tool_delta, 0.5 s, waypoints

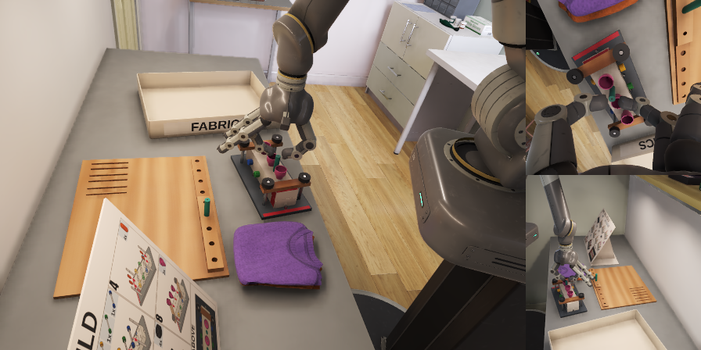R 100 481 679, 1 100 0, -99 1 14, 15, tips 0 -21 158, 30 124 157, 0 18 160, -30 123 158. Camera 588, 9 62 78, 99 -14 0

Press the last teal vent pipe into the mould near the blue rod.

R558549479500500512499t500501500i500501499m500500500r500501500
